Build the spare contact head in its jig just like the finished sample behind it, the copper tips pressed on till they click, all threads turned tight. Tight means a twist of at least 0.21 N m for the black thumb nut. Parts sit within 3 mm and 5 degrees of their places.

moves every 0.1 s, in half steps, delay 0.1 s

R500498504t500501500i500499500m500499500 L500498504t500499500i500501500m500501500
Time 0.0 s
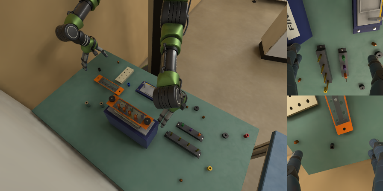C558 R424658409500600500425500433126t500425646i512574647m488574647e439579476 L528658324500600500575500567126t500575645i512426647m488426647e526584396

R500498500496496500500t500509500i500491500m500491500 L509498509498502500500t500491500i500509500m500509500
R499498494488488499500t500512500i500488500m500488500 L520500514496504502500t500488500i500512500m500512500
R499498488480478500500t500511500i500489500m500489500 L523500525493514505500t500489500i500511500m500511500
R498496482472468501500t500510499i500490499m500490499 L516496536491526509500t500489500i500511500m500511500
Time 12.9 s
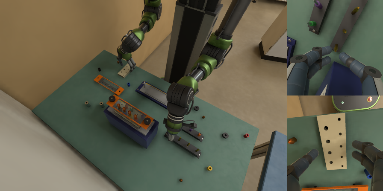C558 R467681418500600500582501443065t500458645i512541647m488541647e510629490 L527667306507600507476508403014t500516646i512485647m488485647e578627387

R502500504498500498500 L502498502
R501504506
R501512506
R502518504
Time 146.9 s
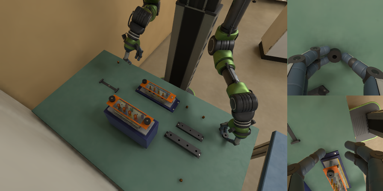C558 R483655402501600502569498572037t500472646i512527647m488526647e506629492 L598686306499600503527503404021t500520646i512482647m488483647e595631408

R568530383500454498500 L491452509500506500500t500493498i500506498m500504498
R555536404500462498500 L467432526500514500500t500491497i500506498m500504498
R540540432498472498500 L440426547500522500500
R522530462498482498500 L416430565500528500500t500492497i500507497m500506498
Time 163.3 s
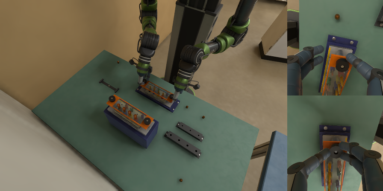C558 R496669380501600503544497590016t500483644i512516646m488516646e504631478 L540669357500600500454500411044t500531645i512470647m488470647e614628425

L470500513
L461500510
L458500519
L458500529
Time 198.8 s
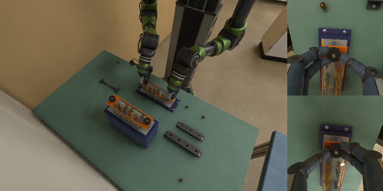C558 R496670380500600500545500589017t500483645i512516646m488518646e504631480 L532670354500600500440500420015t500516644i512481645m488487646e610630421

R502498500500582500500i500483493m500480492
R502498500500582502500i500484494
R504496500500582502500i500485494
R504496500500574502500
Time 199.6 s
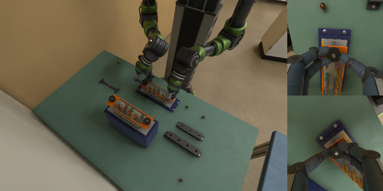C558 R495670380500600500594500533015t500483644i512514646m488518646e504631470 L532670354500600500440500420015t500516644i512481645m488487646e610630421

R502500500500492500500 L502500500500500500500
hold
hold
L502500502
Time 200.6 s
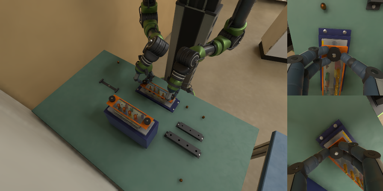C558 R495670380500600500594500535020t500481645i512515646m488520647e504631470 L532670354500600500440500420019t500519645i512479646m488485646e610630421

R497464508500502500500t500494500i500508500m500506500 L502464500t500505500i500494500m500491500
R481454526500506500500i500509500 L512454497500494500500t500506500m500490500
R457460555500514500500t500496501i500507500m500503500 L533460492500484500500i500498501m500493501
R434478583500522500500i500503500 L558486487500474500500m500497501
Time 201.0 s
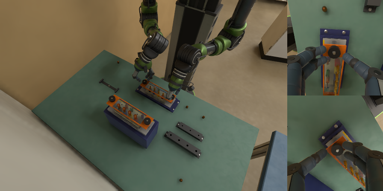C558 R494665382500600500595500533032t500475645i512524647m488525647e504631470 L533665354500600500442500419032t500524645i512474646m488476646e609630420

R420498600500526500500 L581520479500464500500t500501501
R413514607500528500500 L593548477500460500500
R413524609500528500500 L598568475500458500500
R413528609500528502500 L585574478500462498500
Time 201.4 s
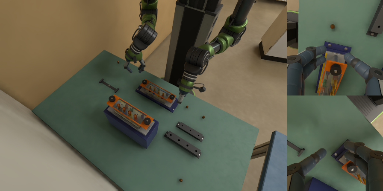C558 R481664398501600500598499519034t500474646i512525647m488525647e504631483 L546669350499600500459500409035t500526646i512475647m488475647e612628426

R413530609502528502500 L562570485498470498500
R413530609502528502500 L537554492498482498500
R411532609500528502500 L518532498
R413534607500528502500 L506514499
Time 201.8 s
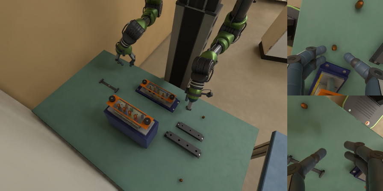C558 R466669416501600500600499503034t500474646i512525647m488525647e511628495 L556679347500600500474500404034t500526646i512475647m488475647e613627432

R413540605500526502500
R425544592502524502500
R443550572502518502500
R462542546500512502500
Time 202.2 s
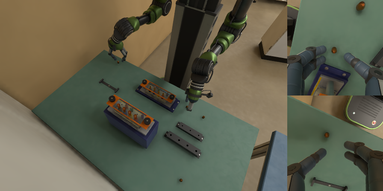C558 R452677434501600500599499487034t500474646i512525647m488525647e525625496 L556680347500600500474500403034t500526646i512475647m488475647e613627433

R481528524500506502500
hold
R498504504
hold
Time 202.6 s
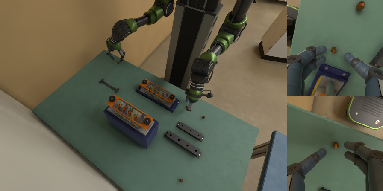C558 R449680437500600499599500484034t500474646i512525647m488525647e527625495 L556680347500600500474500403034t500526646i512475647m488475647e613627433

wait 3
L500502500500498500500t500494500i500505500m500506500
L500504502
L500512502500498502500t500495500i500505500m500506500
L500520502t500497499m500503499
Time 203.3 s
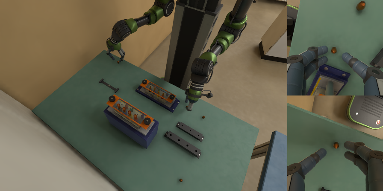C558 R449680437500600500599500484034t500474646i512525647m488525647e527625495 L556681347500600500475500403025t500521646i512479647m488479647e613627432

L500526500t500493498i500505499m500505499
L500526500t500499500i500501500m500501500
L500520500
Lt500503501
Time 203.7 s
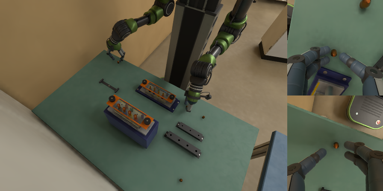C558 R449680437500600500599500484034t500474646i512525647m488525647e527625495 L556685347499600500475500403018t500517645i512482646m488483646e613627433

Lm500499500
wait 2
Rt500505500i500495500m500494500 Lt500495500i500505500m500505500
R500498500 L500502502500500498500
Rt500505500i500495500m500494500 Lt500495500i500505500m500505500
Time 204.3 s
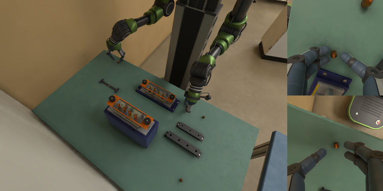C558 R449680437500600500599500484032t500475646i512525647m488525647e527625495 L556686347499600500475500403019t500519646i512482647m488482647e613627433

Rt500502500i500499500m500498500 Lt500495500i500505500m500505500
Rt500505498i500497499m500496498 Lt500495500i500505500m500505500
Rt500502500i500499500m500498500 Lt500495500i500505500m500505500
Rt500500501i500498500m500499500 Lt500495500i500505500m500505500
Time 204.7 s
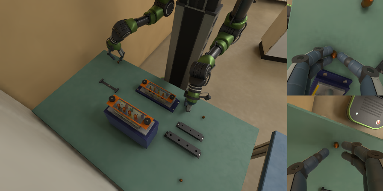C558 R449680437500600500599500484022t500480645i512520646m488519647e527625495 L556686347500600500475500403007t500512646i512488647m488489647e613627432

Rt500498501m500501501 Lt500500499i500500499m500506500
Rt500499500 L502500500t500497499i500503499m500502499
Lt500493497i500505498m500504498
Lt500493498m500502498
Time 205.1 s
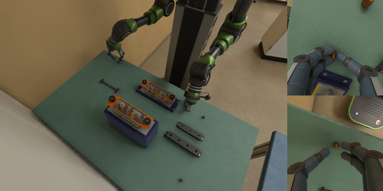C558 R449680437500600500599500484021t500480646i512519646m488518647e527625495 L556686347500600500475500403004t500511646i512490647m488492648e613627432

L500496500t500495498i500503498
L500474502
L494450503500502500500i500504498
L476424513500506500500
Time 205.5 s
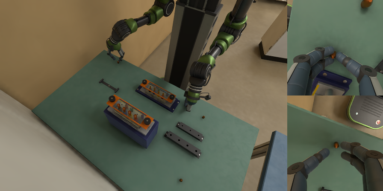C558 R449680436500600500599500484021t500481645i512518646m488518647e527625495 L556684347500600500475500403002t500509645i512490646m488491647e613627432

L453410523502510500500
L428408534502514500500m500504499
L411416542504516498500m500504498
L400426547504518498500t500495498i500505498m500505498
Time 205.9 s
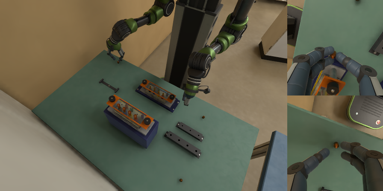C558 R449680437500600500599500484021t500481645i512518646m488518647e527625495 L549672350500600500471500404002t500509645i512490646m488491647e614628429

L394434550506518499500
L389440554506518499500
L389444554506518499500
L387456555504520498500
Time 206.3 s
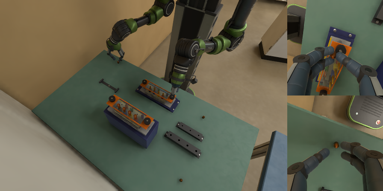C558 R449680436500600500599500484021t500481645i512518646m488518647e527625495 L532660358502600502461503408002t500509645i512490646m488492646e608630417

L391468552504518498500
L413494542504516500500
L440516529504510500500
L470522519
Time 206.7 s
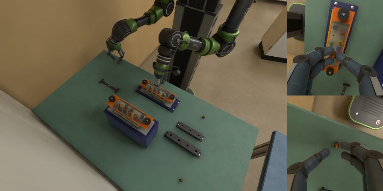C558 R449680436500600500599500484021t500481645i512518646m488518647e527625495 L515655367503600504452505412002t500509645i512490646m488492646e595631409

hold
hold
hold
L502500500500502500500
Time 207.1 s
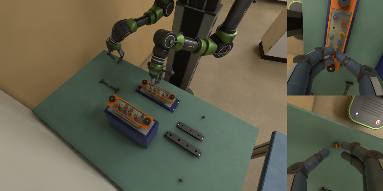C558 R449680436500600500599500484021t500481645i512518646m488518647e527625495 L511658369503600505450506414002t500509645i512490646m488492646e593631409

hold
hold
hold
R502510502500502500500 L498504496498500502500
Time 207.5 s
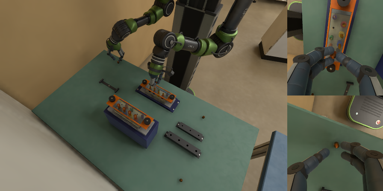C558 R449680436500600500599500484021t500481645i512518646m488518647e527625495 L511658369503600505449506414002t500509645i512490646m488492646e594631409

R504522502 L495508489498500504500
R504528502 L494512485497500506500
R502528500 L494514485497500506500
R502520500 L497520490
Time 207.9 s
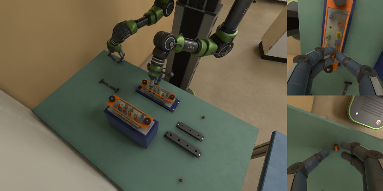C558 R449684437500600500599500483021t500481645i512518646m488518647e527625495 L510659367501600504449504414002t500509645i512490646m488492646e594631409

L500528496498500502500
L502532500
L502530500
L502522500
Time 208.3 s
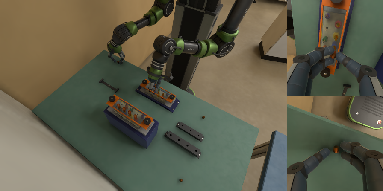C558 R449686437500600500599500483021t500481645i512518646m488518647e527625495 L509664366501600503449503414002t500509645i512490646m488492646e595631409

hold
hold
hold
hold
hold
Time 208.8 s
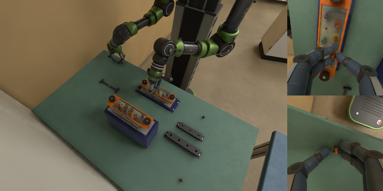C558 R449686437500600500599500483021t500481645i512518646m488518647e527625495 L509666366500600503449503414002t500509645i512490646m488492646e596631410

hold
hold
L502498500
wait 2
R500500502t500505500i500496500m500494499 Lt500497499i500503499m500502499
L502500502t500501500i500501500m500501500
Rt500505500i500496500m500495500 Lt500502500i500498500m500498500
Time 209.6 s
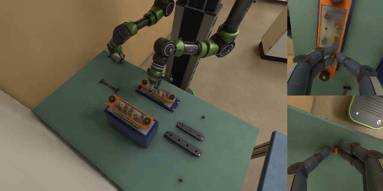C558 R449686437500600500599500483019t500481645i512518646m488517647e527625495 L509666366500600503449503414002t500509645i512490646m488492647e596631410

Rt500505500i500496500m500495500 L502502502t500503500i500497500m500497500
Rt500505500i500496500m500496500 Lt500503500i500496500m500496500
Rt500505500i500496500m500495500 Lt500508500i500491500m500491500
Rt500502500i500495500m500495500 Li500491500m500490500
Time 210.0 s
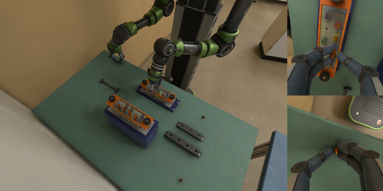C558 R449686437500600500599500483007t500488645i512513646m488511647e527625495 L509666366500600503449503414008t500513646i512487646m488489647e596631410

Rt500499500i500495500m500500499 L502496500i500492500m500491500
R502500500502500500500t500501499i500499500m500498499 L502476500500498500500i500499500m500497500
Rt500505498i500499499m500497499 L508454497500496500500i500502500m500501500
Rt500506498m500496499 L534446484500492500500
